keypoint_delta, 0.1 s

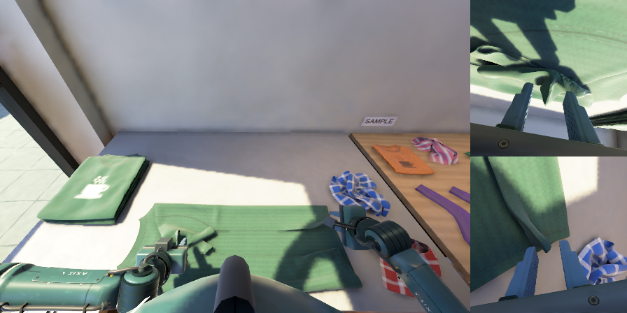R 329 549 308, 0 77 64, -1 -64 77, 28. L -175 544 230, -1 72 70, -100 -1 0, 39. Base. Head 0 41. Camera 1401, 0 66 75, 100 0 0

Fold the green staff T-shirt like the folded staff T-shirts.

R500474503500512475500521481 L499477503502521478502520478 E500500
